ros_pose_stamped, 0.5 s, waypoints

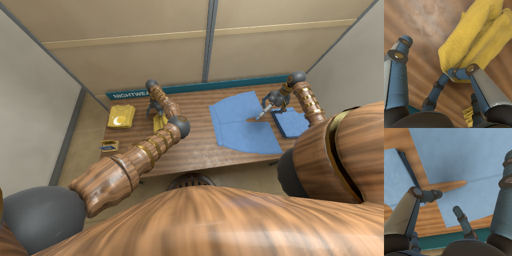R 547 -658 188, 0 0 -100, 87 49 0, 45, tips 0 -33 179, 146 0 157, 0 32 179, -146 0 158. L 720 142 76, -8 0 -100, -100 1 8, 0, tips 0 13 174, 116 0 177, 3 -7 172, -116 0 177. Base. Camera 99 -15 970, 44 -7 -89, -16 -99 0
right_pose: {position: {x: 0.5473, y: -0.6577, z: 0.1883}, orientation: {x: -0.503, y: -0.865, z: 0.002, w: 0.000}}
right_gripper: {position: 0.0455}
right_thumb: {thumb_x: 0.0000, thumb_y: -0.0327, thumb_z: 0.1791}
right_index: {index_x: 0.1461, index_y: 0.0000, index_z: 0.1572}
right_middle: {middle_x: -0.0001, middle_y: 0.0324, middle_z: 0.1787}
right_ring: {ring_x: -0.1455, ring_y: 0.0000, ring_z: 0.1578}
left_pose: {position: {x: 0.7195, y: 0.1416, z: 0.0761}, orientation: {x: 0.703, y: -0.710, z: -0.031, w: 0.029}}
left_gripper: {position: 0.0000}
left_thumb: {thumb_x: 0.0000, thumb_y: 0.0126, thumb_z: 0.1744}
left_index: {index_x: 0.1159, index_y: 0.0000, index_z: 0.1773}
left_middle: {middle_x: 0.0026, middle_y: -0.0068, middle_z: 0.1724}
left_ring: {ring_x: -0.1158, ring_y: 0.0000, ring_z: 0.1769}
base: {forward: 0.0000, left: 0.0000, turn_left: 0.000}

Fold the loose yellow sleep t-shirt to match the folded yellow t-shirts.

right_pose: {position: {x: 0.5472, y: -0.6579, z: 0.1883}, orientation: {x: -0.503, y: -0.865, z: 0.002, w: 0.000}}
right_gripper: {position: 0.0460}
right_thumb: {thumb_x: 0.0000, thumb_y: -0.0329, thumb_z: 0.1792}
right_index: {index_x: 0.1463, index_y: 0.0000, index_z: 0.1570}
right_middle: {middle_x: -0.0001, middle_y: 0.0329, middle_z: 0.1789}
right_ring: {ring_x: -0.1455, ring_y: 0.0000, ring_z: 0.1582}
left_pose: {position: {x: 0.7253, y: 0.1415, z: 0.0710}, orientation: {x: 0.703, y: -0.710, z: -0.030, w: 0.032}}
left_thumb: {thumb_x: 0.0000, thumb_y: -0.0064, thumb_z: 0.1610}
left_index: {index_x: 0.1156, index_y: 0.0000, index_z: 0.1774}
left_middle: {middle_x: 0.0002, middle_y: 0.0192, middle_z: 0.1515}
left_ring: {ring_x: -0.1162, ring_y: 0.0000, ring_z: 0.1768}
base: {forward: 0.0001, left: 0.0001, turn_left: 0.000}
